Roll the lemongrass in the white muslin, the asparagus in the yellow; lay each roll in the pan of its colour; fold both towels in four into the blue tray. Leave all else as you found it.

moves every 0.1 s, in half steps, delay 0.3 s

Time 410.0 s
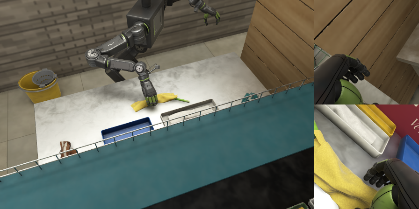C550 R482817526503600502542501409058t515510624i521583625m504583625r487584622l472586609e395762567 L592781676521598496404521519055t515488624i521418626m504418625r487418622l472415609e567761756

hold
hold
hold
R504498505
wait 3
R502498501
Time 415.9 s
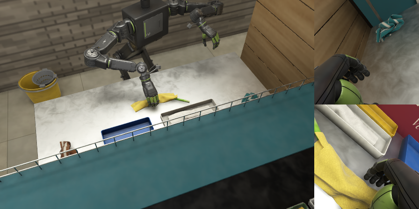C550 R484817527503600502542501409061t515509624i521584625m504584625r487585621l472587609e396753556 L579782611515598486428521566055t515488624i521418626m504418625r487418622l472415609e600761693

R484496496t500499500i500501500m500501500r500501500 L474516450501516503500t500499500i500500499m499500500r500502500l500502500
R482494495497496501500 L469520443501518503500t500496500i500502500m500502500
R482494495496496500500 L467522438501520503500t500501500i500501500m500501500r500502500l500502500
R482496495 L466522435503520504500t500496500i500503500
R485500494498498499500 L466522435503520504500t500499500m500503500r500502500l500502500
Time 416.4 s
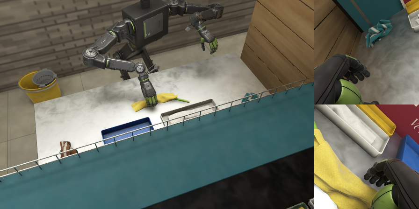C550 R481817525502600501543500410062t515509624i521585625m504585625r487585622l472588609e394753557 L574785602512598486435519574051t515485625i521420625m504419625r487419622l472417609e599763686

R488500496 L464524434501520503500t500496500i500502500m500502500
R490500497497498501500 L466524435501522503500t500499500m500503500r500502500l500502500
R492500498 L466522435501522503500t500496500i500502500m500501500
R494502499 L466522435503520504500t500501500i500500501r500502500l500502500
R496502500 L466522435504520502500t500496499i500502500m500501500
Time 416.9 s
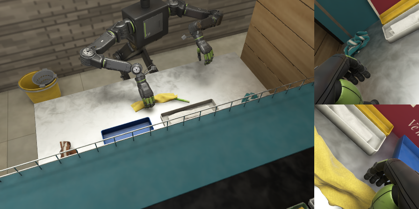C550 R477816523503600499545498411062t515508624i521585625m504585625r487586621l472588609e390754560 L564792583507599487450515585045t515482625i521423625m504422625r487422622l472420609e596767671

R496502500500498500500 L466522435502520501500t500500499i500501500m500501500r500502500l500502500
R496500500 L466522435501520503500t500496499i500503499
R496500500 L466522435503520504500t500501501i500502500m500503500r500502500l500502500
R496500500497500501500 L466524435504520502500t500498500i500502500m500501500
R496500500 L468522436502520501500t500500501m500503500r500502500l500502500
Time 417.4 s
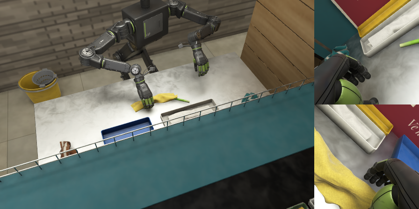C550 R475818522502600498546497411062t515508624i521585625m504585625r487586621l472588609e388754561 L554799563502599489469511594040t515479624i521425625m504423625r488424622l472423609e588770654

R495500502 L466522435501520503500t500497500i500502500m500501500
R496502500500498500500 L466522435502520501500t500499500m500503500r500502500l500502500
R497502501 L466522435502520501500t500496499i500503500m500501500
R496500500 L468520436502520501500t499500500i500501500m500503500r500502500
R496500500 L471520440502520501500t500497500i500502500m500501500
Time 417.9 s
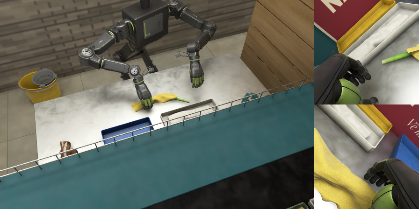C550 R474818522502600497547497412062t515508624i521585625m504585625r487586621l472588609e387755561 L545805546498600493485507599035t515477624i521428625m504426625r488427622l472425609e581770643

R497500501497498501500 L473516448502518501500t500502500i500501500l501501500
R497500501 L477512458502514501500t500501500m500501500r500501500
L483508471502508501500l500501500
L492504485500504500500
hold
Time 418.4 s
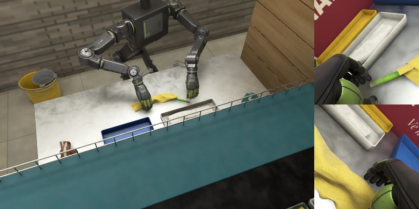C550 R473819521502600497548496412062t515508624i521585625m504585625r487586621l472588609e387755562 L537811530497600496503504600032t515476624i521431625m504429625r488429622l472427609e566770630

hold
hold
hold
hold
hold
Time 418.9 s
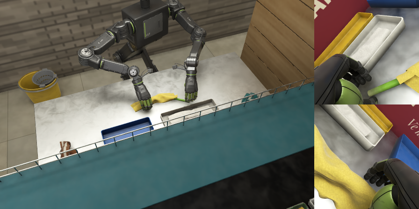C550 R473819521502600497548496412062t515508624i521585625m504585625r487586621l472588609e387755562 L535813527497600497506503600032t515477624i521431625m504430625r488430622l472427609e561770626

hold
R498496504
hold
R500496504
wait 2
R501498503 L500502504
R501500503 L500506504e500496500
L499514506e501494498
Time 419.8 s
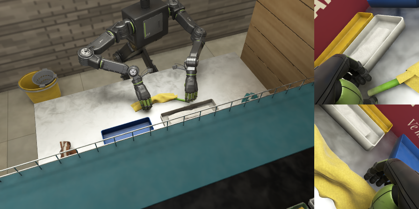C550 R472819521502600497548496412062t515508624i521585625m504585625r487586621l472588609e386755562 L535813527497600497506503600032t515477624i521431625m504430625r488430622l472427609e561770626

R499500502 L499518506502500501500e498496499
R499500502 L496522507e496500498
R499502502 L497520505502500501500e495502497
L497516505e496500498
R501498503502500501500 L499510506e497498496
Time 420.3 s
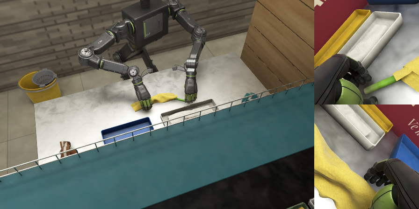C550 R472820521502600497548496412062t515508624i521585625m504585625r487586621l472588609e386755562 L535817527496600498506502600032t515477624i521431625m504430625r488430622l472427609e561769626

L500504504e497498496
hold
hold
R501498503
hold
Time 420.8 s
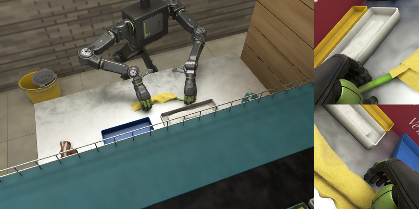C550 R472820521501600498548497412062t515508624i521585625m504585625r487586621l472588609e387755562 L535820528496600499506501600032t515477624i521431625m504430625r488430622l472427609e561769626

hold
hold
hold
hold
hold
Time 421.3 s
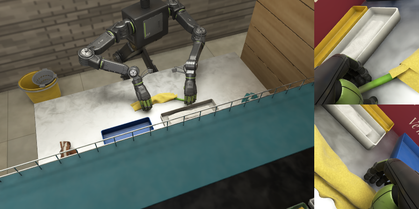C550 R472820521501600498548497412062t515508624i521585625m504585625r487586621l472588609e387755562 L535820528496600499506502600032t515477624i521431625m504430625r488430622l472427609e561769626

hold
Lt500496500i500505500m500505500r500505500l500505500
hold
Lt500496500m500504500
Lm500501500
Lt500495499i500503499m500501499
Lt500499500i500501500m500501500
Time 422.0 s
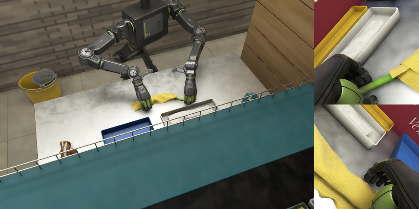C550 R472820521501600498548497412062t515508624i521585625m504585625r487586621l472588609e387755562 L535820528496600499506502600025t515474624i521434625m504434625r488434622l472431609e562769626

Lt500497500i500502500m500502500r500505500l500506500
Lt500498501i500503501m500504501
Lt500497500m500504500r500504500
Lt500499500i500501500m500501500r500504500l501503500
L502498505t500495499i500502499m500500499l501503500
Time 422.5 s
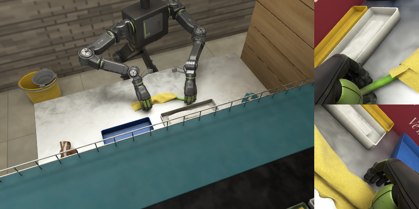C550 R472820521501600498548497412062t515508624i521585625m504585625r487586621l472588609e387755562 L535820528496600499506502600019t515470624i521437625m504436625r488436622l472434610e562769626

hold
L501498503t500494498i500503499m500502499r500503500l500503500
Lr500501500
Lm500503500r500501499
Li500503499m500502500r500502499
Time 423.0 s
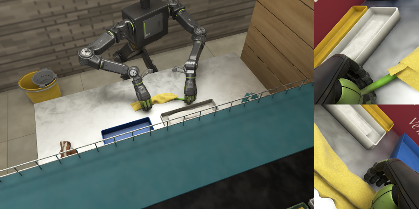C550 R472820521501600498548497412062t515508624i521585625m504585625r487586621l472588609e387755562 L535820528496600499506502600014t515468624i521440625m504437625r488442622l473441609e562769626

Rt501500500 Lt500496499r500501500
hold
hold
hold
R501500503
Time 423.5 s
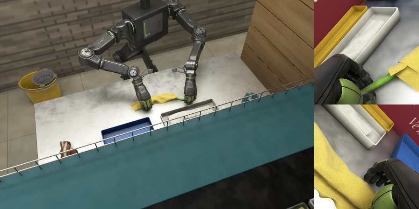C550 R472820521501600498548497412062t515508624i521585625m504585625r487586621l472588609e387755562 L535820528496600499506502600013t516467624i521440625m504439625r487443622l473443610e562769626

hold
hold
Rt500501500 L500496509500496500500
L500496513500494500500
L500498518500490500500
R499500502498500499500 L498498521500486500500t499495499r500502499
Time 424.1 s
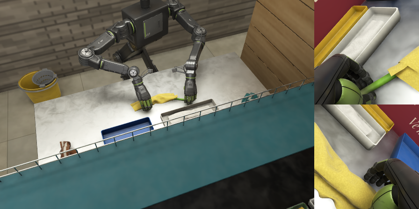C550 R472820521501600498548497412063t515508624i521585625m504585625r487586621l472588609e387755562 L535820528496600499505502600013t516467624i521440625m504439625r487443622l473443610e562769626

L495498527500484500500
L497496528500484500500
L499498529503482499500
L497498528503482499500
L494498529500482500500
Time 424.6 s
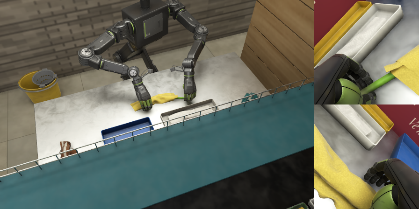C550 R472820521502600497548497412063t515508624i521585625m504585625r487586621l472588609e387755562 L534820532496600498495502600013t516467624i521440625m504439625r487443621l473443610e566768629

L492496528500484500500
L488496523500486500500
L482498518500488500500
L477498509500492500500
L475498500
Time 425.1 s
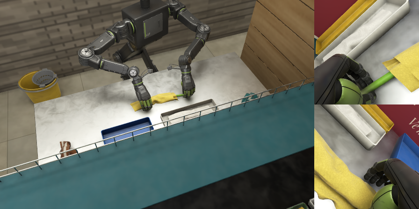C550 R472820521502600497548497412063t515508624i521585625m504585625r487586621l472588609e387755562 L533820539497600498479501598013t516467624i521440625m504439625r487444621l473443610e569768631

L474498498
Rt500502500 L474498498
L477496497
L479496496
L483498498
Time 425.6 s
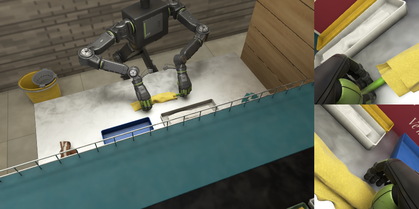C550 R472820521502600497548497412063t515508624i521585625m504585625r487586621l472588609e387755562 L526820541497600498473501596013t516467624i521440625m504439625r487444621l473443610e566768629

L487498500
hold
hold
hold
Lt500495499r500499500l500499500
